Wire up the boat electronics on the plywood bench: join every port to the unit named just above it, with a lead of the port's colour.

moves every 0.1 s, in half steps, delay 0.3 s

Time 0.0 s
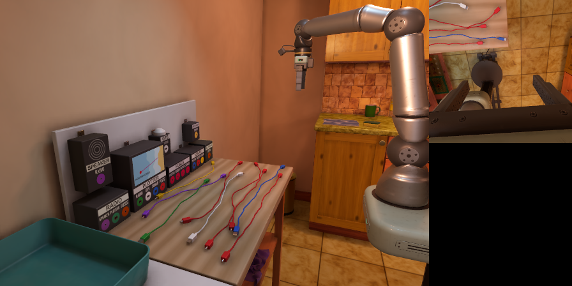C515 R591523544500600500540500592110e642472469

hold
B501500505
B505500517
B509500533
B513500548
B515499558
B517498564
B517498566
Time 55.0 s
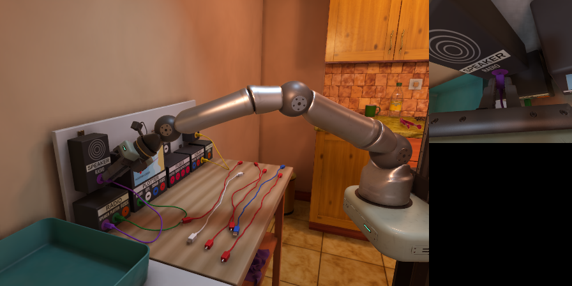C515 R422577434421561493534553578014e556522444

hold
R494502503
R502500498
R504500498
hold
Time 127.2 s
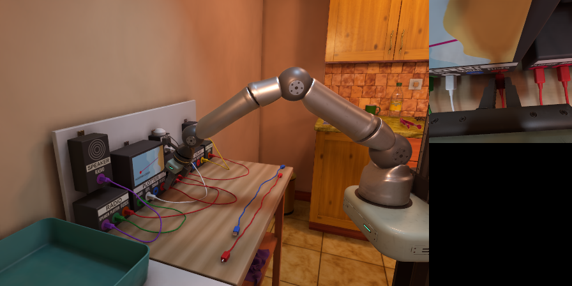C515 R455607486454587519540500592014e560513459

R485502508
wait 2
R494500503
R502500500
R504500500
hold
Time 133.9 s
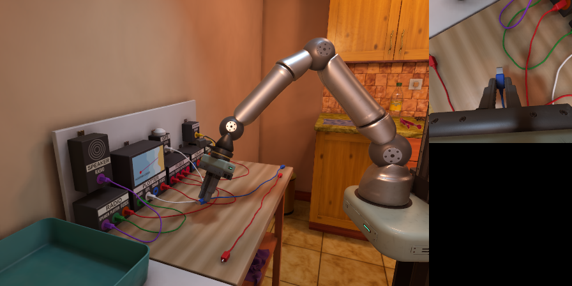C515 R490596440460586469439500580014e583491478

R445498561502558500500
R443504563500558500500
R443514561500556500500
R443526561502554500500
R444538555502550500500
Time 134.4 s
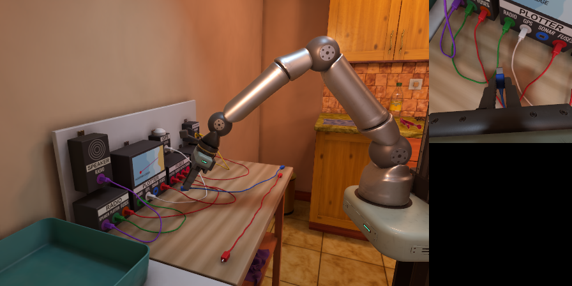C515 R475593457451587495491501600014e580491461

R449548544502542500500
R463546531502528502500
R478536515500514502500
R491518507500506500500
hold
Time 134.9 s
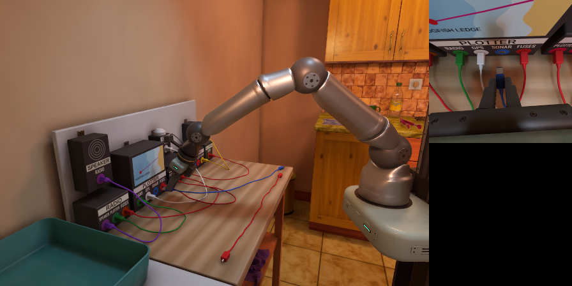C515 R460602471454587518536500593014e566506447

hold
hold
hold
R490502503503500506500
R483502508503500512500
R481502508503500510500
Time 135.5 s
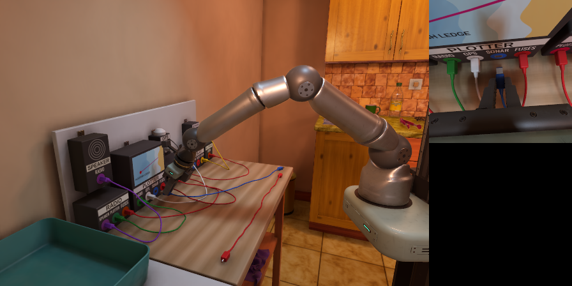C515 R458606473454587520540500592014e562512445

R481500508
R481500508500500502500
R485502508
R485500508500500502500
R481500508
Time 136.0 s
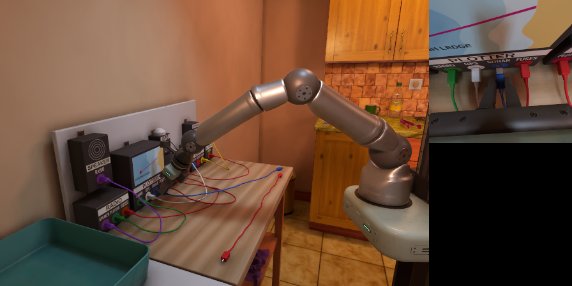C515 R453606475449583522540500592014e561514445

R479500511502500504500
R477502511
R479502511
hold
hold
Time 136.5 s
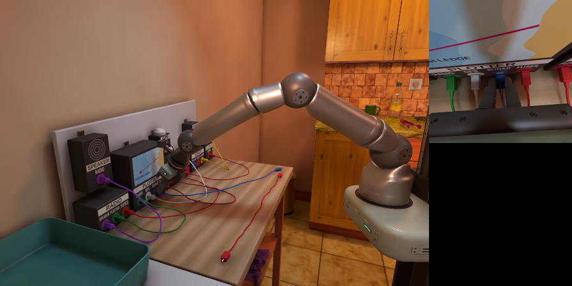C515 R450606476449583522540500592014e559516446

R494500503
R502500498
R504500498
hold
hold
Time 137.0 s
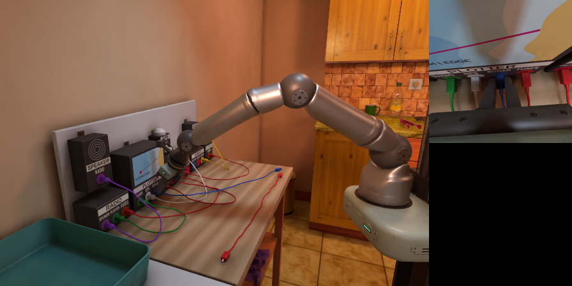C515 R450606476449583522540500592014e559517447

R500500500500500500500
hold
hold
hold
R502500498500500500512
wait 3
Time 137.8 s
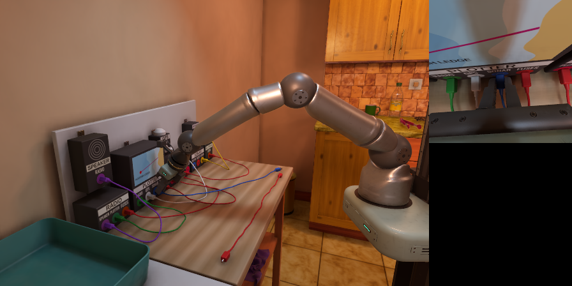C515 R450606476448583523540500592014e559516446

R504496500
R515484494500500502500
R534468484
R561452473
R583444466500500500505
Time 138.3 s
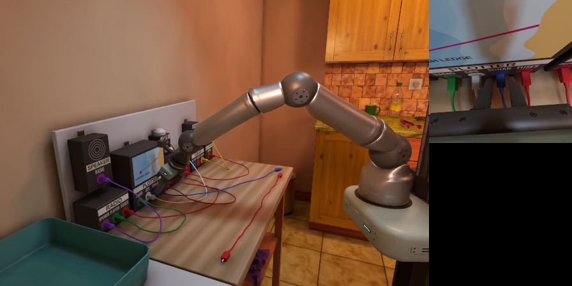C515 R451605475448582523540500592026e560516446

R594442459
R601448466500504498500
R604458494499514494500
R596472529497526490500
R583490559495538489500
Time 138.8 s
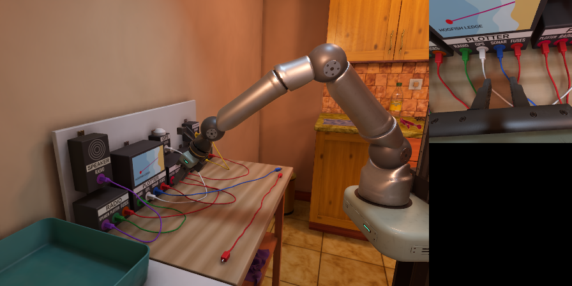C515 R471592467447582523540501592031e575498439

R576502578492546487500
R572508582491552489500
R568510581491554491500
R567510575491554491500
R565510573491556493500
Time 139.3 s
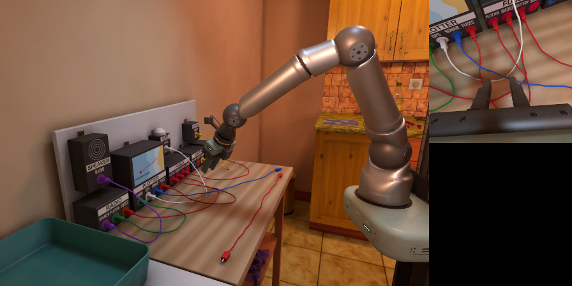C515 R496587479463587532567501574031e590488435

R567510571493558495500
R566510567496558497500
R566510567496556498500
R566510565496556498500
R568512564500558498500
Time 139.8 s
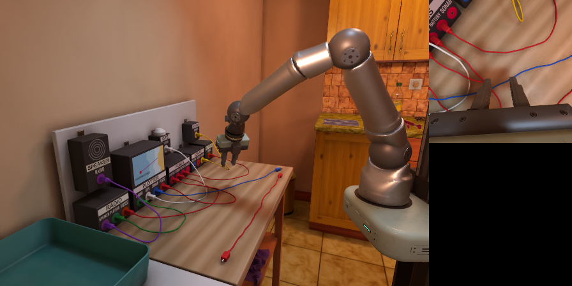C515 R514590500488592538596500528031e587490435

R570512562502556500500
R572512562502556500500
R574512562504556498500
R576514561506556497500
R580514561507554495500
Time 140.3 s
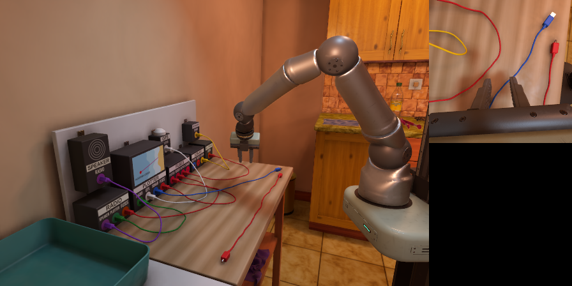C515 R534593518510592537597500474031e581494437

R584516561507552493500
R585520558507548493500
R585522554507544493500
R574524544505534493500
R549526526503520494500
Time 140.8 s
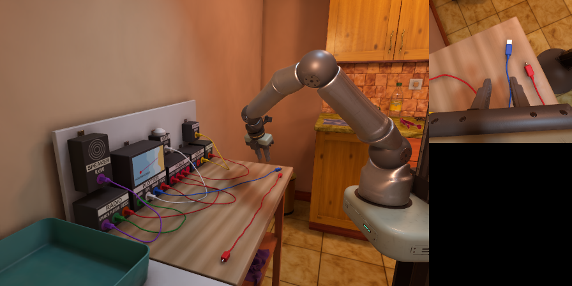C515 R556597535532589531570500429031e571502442

R529522511502510498500
R510510503502504500500
hold
hold
R500500500
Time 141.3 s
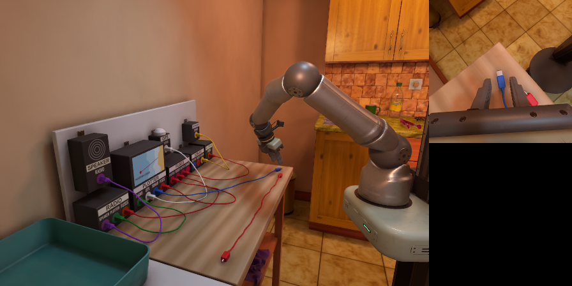C515 R571603543542587526552500414031e563509450

R500502500500498500500
R500508498500492500500
R500518498500488500500e497506494
R500530498500490500500
R500536498
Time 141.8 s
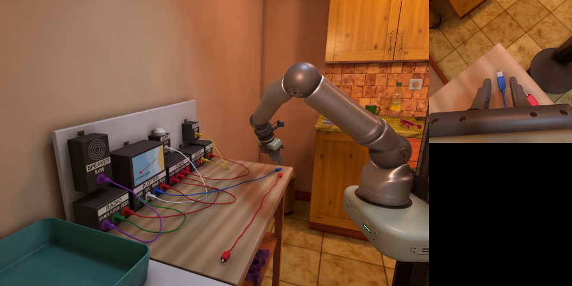C515 R571604543542587527553501415031e563509450

R500530500
R500520500
R500510500
hold
hold
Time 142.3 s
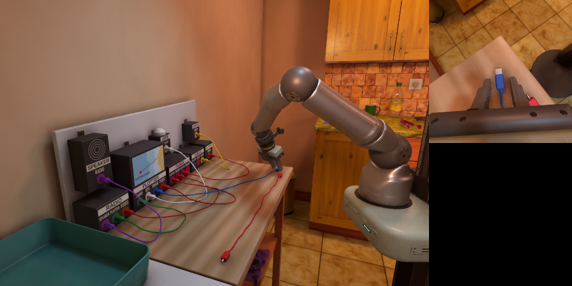C515 R571611543541587529558500418031e561512450

R500498500500498500469
hold
R500500500
hold
hold
hold
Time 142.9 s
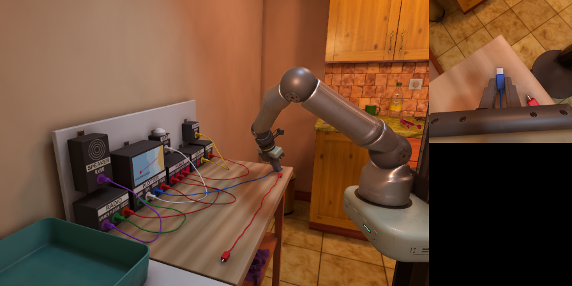C515 R571612543540587529558500419014e561513450

R496484500
R488464501500494500500
R468444500500480500500
R448430500500466500500
R433428498500456500500
R423434497500450500500
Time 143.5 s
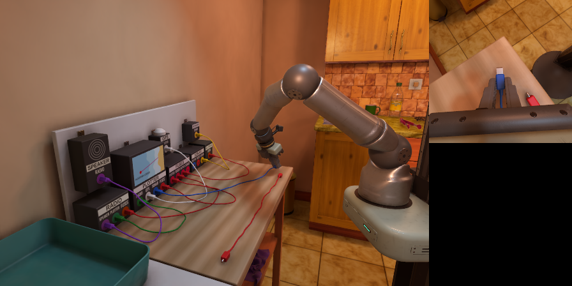C515 R569607543539587531562500421014e562511449

R419442494500446498500
R418448492500444500500
R418456490500444500500
R418462490500444500500
R416468486500442500500
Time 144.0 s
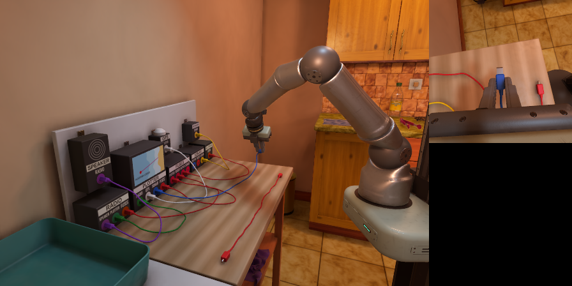C515 R548588542522587545590500457014e573499443

R418472486500442502500
R416478486500442502500
R414484484500442500500
R413494482500444500500
R413506482500444502500
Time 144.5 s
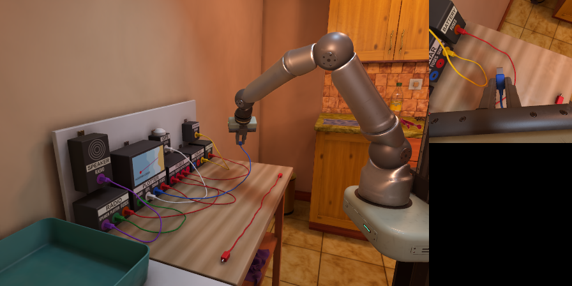C515 R525579538494587550599500512014e582491447

R416524484498442502500
R420544489498444500500
R434566502500446500500
R447584512500446502500
R458588523498452502500
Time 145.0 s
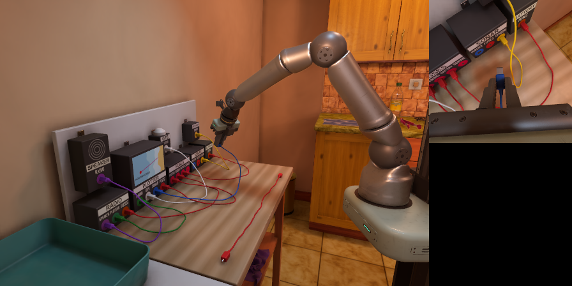C515 R501581533469587539578500562014e584489459

R469584530498460500500
R481566526498472500500
R490546519498486500500
R495524509
hold
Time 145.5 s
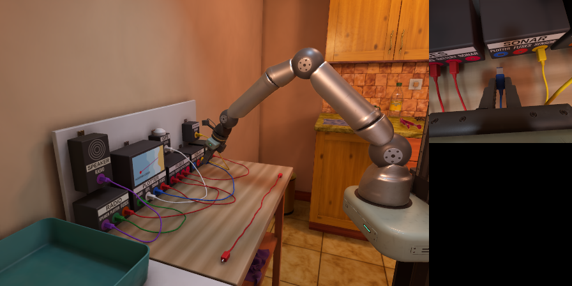C515 R488602538455587522544500590014e578498484

R502502502500500500500
hold
hold
hold
hold
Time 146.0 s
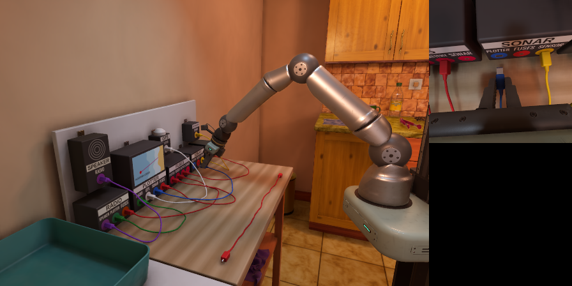C515 R487606540454587520540500592014e577502491

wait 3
R491500505
R481500508
R479502509
R481500508
R483500508
R485500508
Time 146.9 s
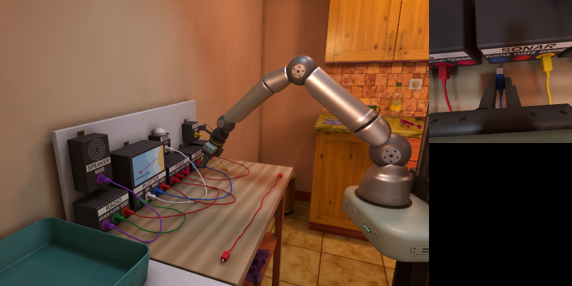C515 R485607541454587520540500592014e575503492

R485500508500500502500
R483502508
R481502508502500502500
R479502509502500504500
hold
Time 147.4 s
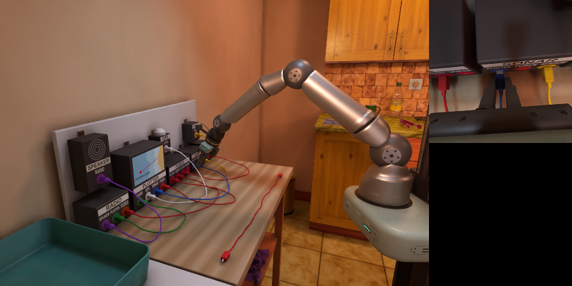C515 R480607543454586520540501592014e573506493

R487502506
hold
hold
R494502503
R502502498
R504502498
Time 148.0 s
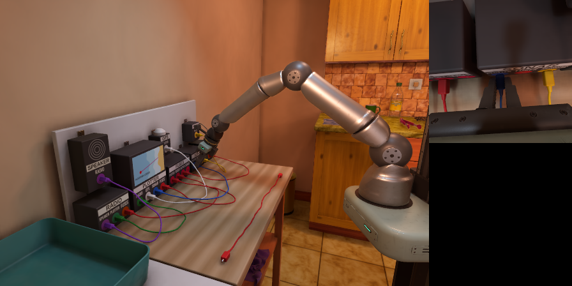C515 R479607544454587520540500592014e572508493

hold
hold
R500500500500500500500
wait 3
R500500500500500500512
hold
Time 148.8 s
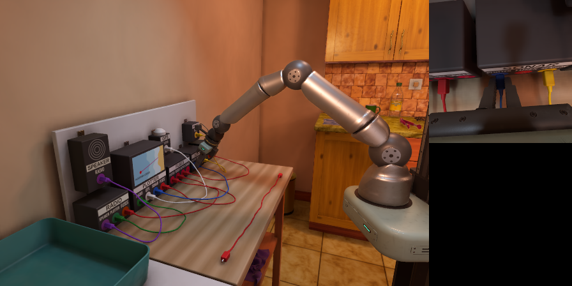C515 R479607544452586521540500592014e572507493

hold
hold
R504494500
R508478497500502498500
R515458492497508494500
R528434483492516487500
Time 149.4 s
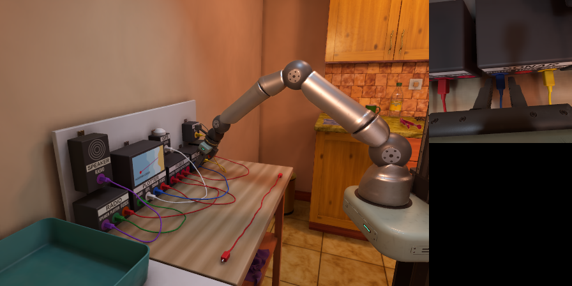C515 R479607544452586521540500592026e572507493

R546420476490526481505
R561418471487532477500
R574426463483538476500
R582436462483542478500
R588444459484544482500
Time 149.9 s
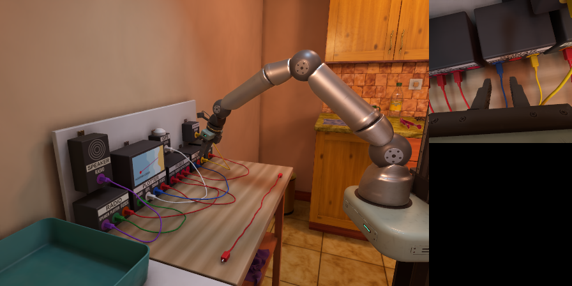C515 R488591540465591521553501585031e576499483

R592452459484546486500
R594458459487546490500
R598466458491548493500
R602474460493550495500
R604484461498550498500
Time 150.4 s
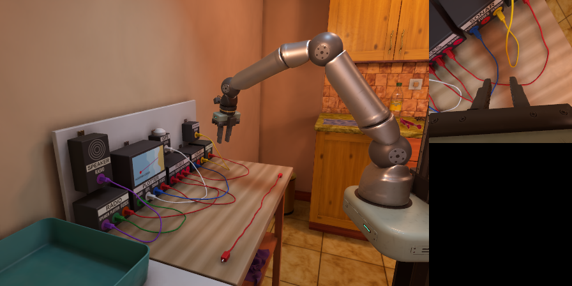C515 R511575529488598516583501556031e586488471

R605496465504548500500
R607510471510548499500
R604528480514548498500
R598548490518546498500
R587566502522542497500
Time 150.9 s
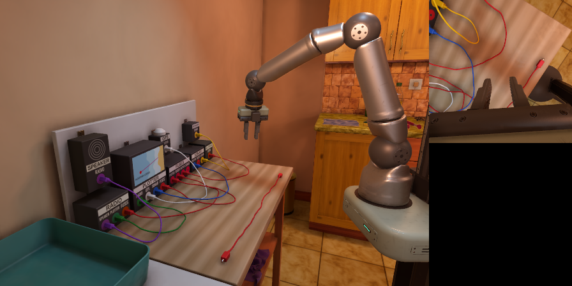C515 R540570518497598518599501513031e608476463

R570580514524540495500
R555588524525538493500
R542590529523534491500
R530580529519526492500
R519558524513516494500
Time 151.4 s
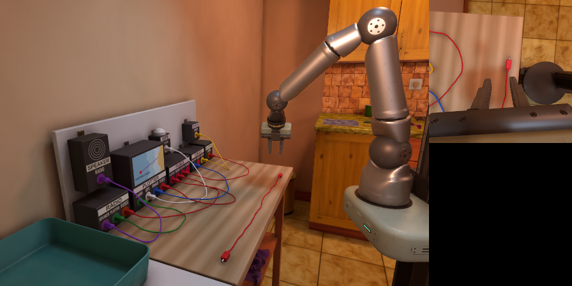C515 R563587519511593536596500472031e616473460

R510534515508508497500
R505514507
hold
hold
hold
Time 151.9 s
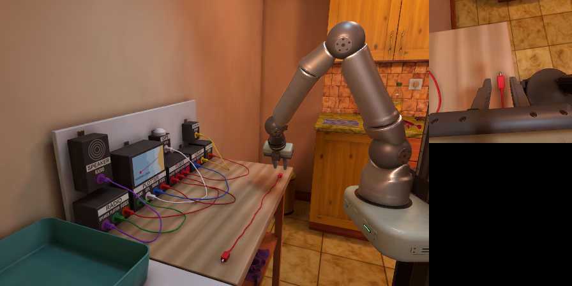C515 R570603525523586545589500455031e593483453

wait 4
R500518498
R500536498
R500540500
R500534500
R500520500
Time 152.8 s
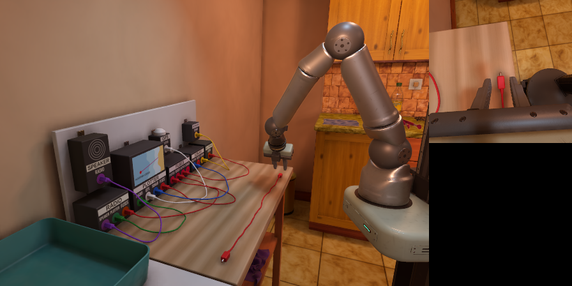C515 R570605525523586545589500455031e591484453

hold
hold
R498500500500500502469
hold
hold
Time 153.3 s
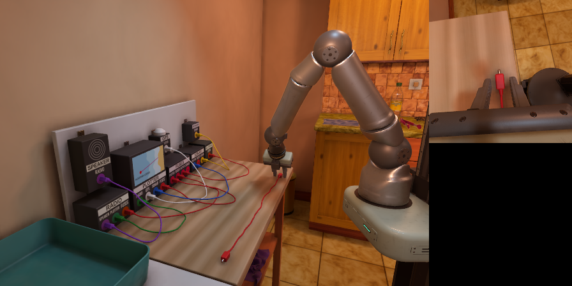C515 R570612525523586545589500455031e584488453

hold
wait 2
R486488502500498498500
R466474504500494498500
R443460509500480500500
R423446513500466502500
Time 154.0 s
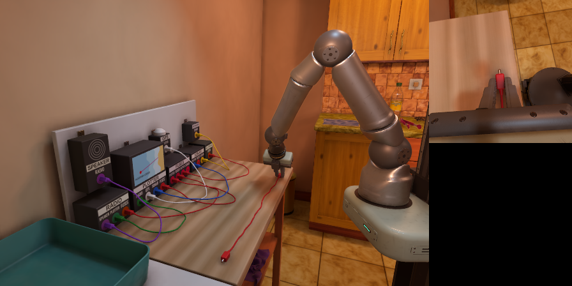C515 R569612525522587545589501455014e584488453

R413438512500458500500
R409438513500452500500
R409442511500448500500
R408446507500444500500
R406456503500444502500
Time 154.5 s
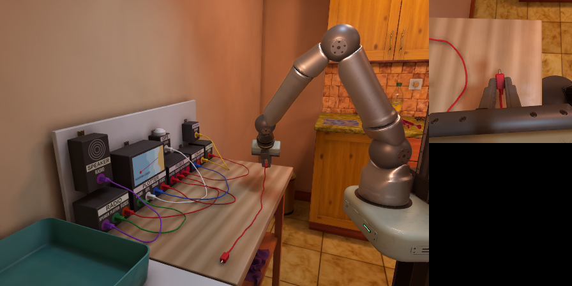C515 R552600527512587549597500477014e591484455

R403464501500444502500
R401476498500442500500
R401490494500442500500
R400508492500444500500
R398522490500444502500
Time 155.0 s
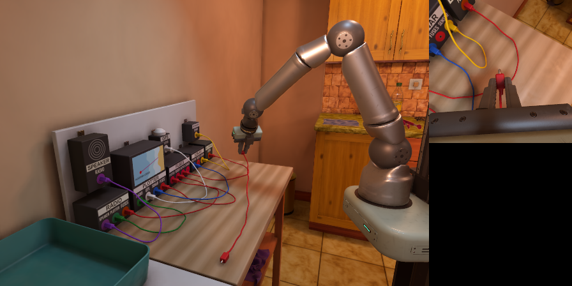C515 R526586529485587548596500529014e596481461

R402540488498446502500
R408556489498448500500
R417570494500454500500
R429574498500460502500
R452562502500472502500
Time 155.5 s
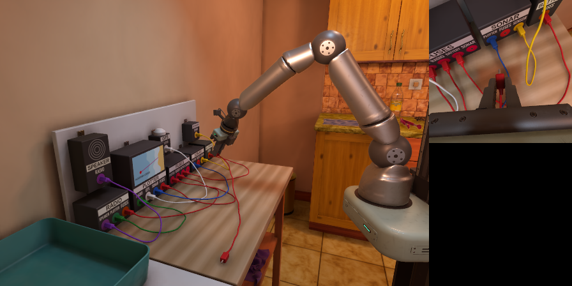C515 R498589527463587534567500574014e588487475

R473544507498486500500
R488524503
R498510500500500500500
R502502498
hold
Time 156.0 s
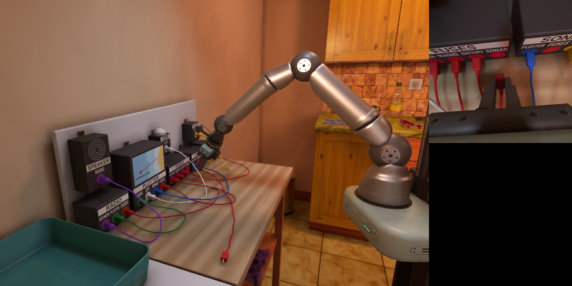C515 R481605527454586520540500591014e577501491

hold
hold
R491500505
R481500508
R479502509
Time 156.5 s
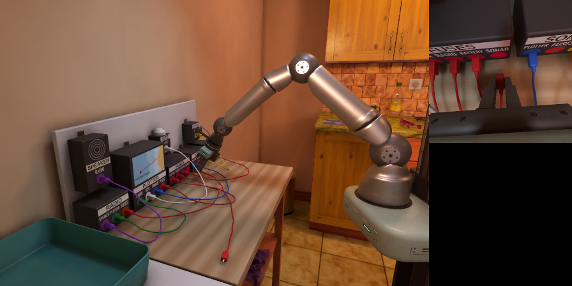C515 R481607527454586520540500592014e577501491

R481500508
R483498508
R483500508
R483500506
R483500506500500502500
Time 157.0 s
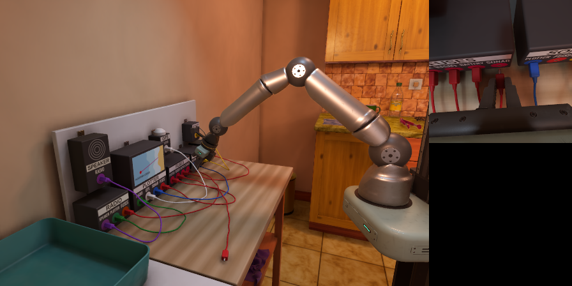C515 R477607529454586520540500591014e574504493

R481502508502500504500
R479502509
R483502508
hold
R485502506501500506500
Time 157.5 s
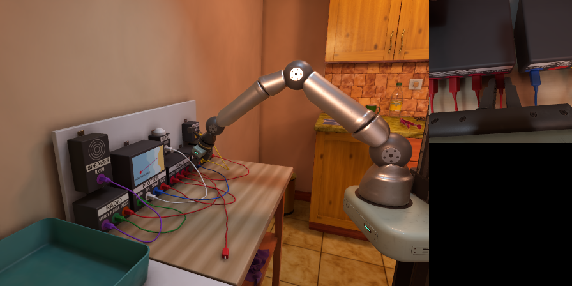C515 R473607530454586520540500591014e573507493

hold
hold
R494500503
R502500500
R504500498
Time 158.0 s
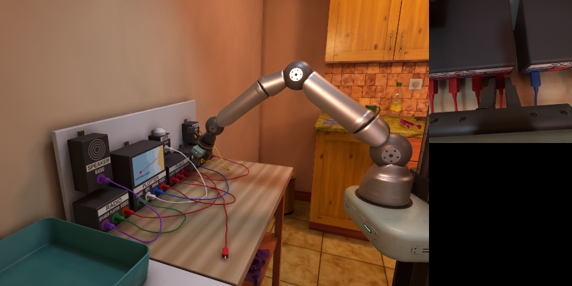C515 R473607530454587520540500592014e572508494

hold
hold
R500500500
hold
hold
hold
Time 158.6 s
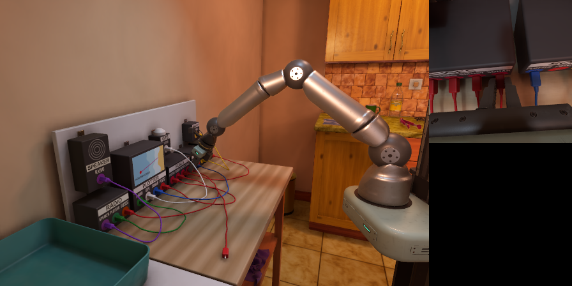C515 R473607530452585521540500592014e573507493

R502500500500500500512
hold
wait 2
R502494498
R511478495500498498500
R521454487500492496500
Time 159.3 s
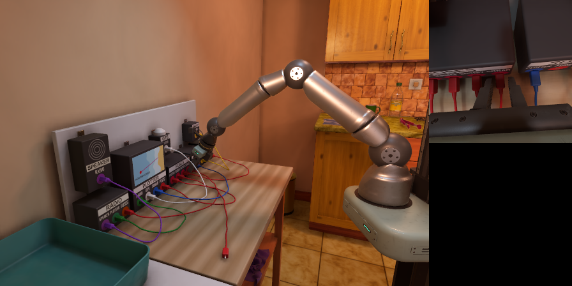C515 R474607530452585521540500592026e573506493

R532426482497484494500
R539408473497476492505
R544398463497468490500
R540398447497462488500
R536408431499460488500
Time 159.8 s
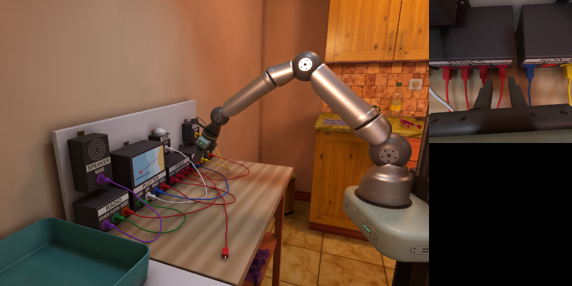C515 R479594527453587516532500595026e580500494

R528422412499458490500
R522446397499456490500
R517468389499454490500
R512488382501454492500
R510502380502454496500
